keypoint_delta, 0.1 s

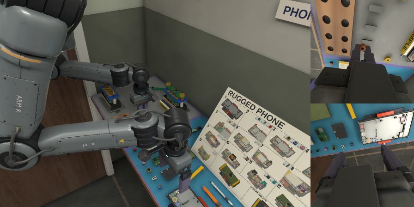R 46 571 390, 0 100 0, 51 0 -86, 94. L -67 627 757, 0 100 0, 86 0 51, 15. Base. Camera 1497, -1 60 80, 100 2 0

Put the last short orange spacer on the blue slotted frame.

R500500500501500499501500499 L472479539495500498502500502 B500500500
